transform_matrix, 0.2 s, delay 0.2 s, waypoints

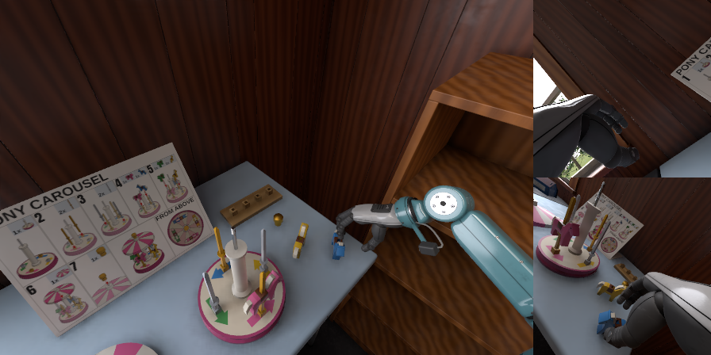R 386 -364 120, 3 16 -99, 83 54 12, 45, tips 15 16 124, 21 76 126, 4 77 125. L 388 484 256, 57 31 -76, -67 -36 -65, 38, tips 15 -20 125, 21 -74 126, 4 -74 126. Base. Head -22 41. Camera 136 -31 639, 70 -28 -66, -37 -93 0
right matrix: -0.555 0.831 0.035 0.386 0.823 0.543 0.165 -0.364 0.118 0.120 -0.986 0.120; gripper: 0.045; thumb: 0.015 0.016 0.124; index: 0.021 0.076 0.126; middle: 0.004 0.077 0.125
left matrix: 0.477 -0.672 0.566 0.388 -0.879 -0.362 0.311 0.484 -0.004 -0.646 -0.763 0.256; gripper: 0.038; thumb: 0.015 -0.020 0.125; index: 0.021 -0.074 0.126; middle: 0.004 -0.074 0.126
base: 0.000 0.000 0.000
head: -0.382 0.722

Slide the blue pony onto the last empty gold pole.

right matrix: -0.752 0.633 0.181 0.385 0.648 0.761 0.030 -0.358 -0.119 0.140 -0.983 0.118; gripper: 0.037; thumb: 0.015 0.020 0.124; index: 0.021 0.073 0.125; middle: 0.004 0.075 0.125
left matrix: 0.475 -0.671 0.569 0.389 -0.880 -0.362 0.308 0.485 -0.001 -0.648 -0.762 0.256; gripper: 0.039; thumb: 0.015 -0.021 0.125; middle: 0.004 -0.074 0.125
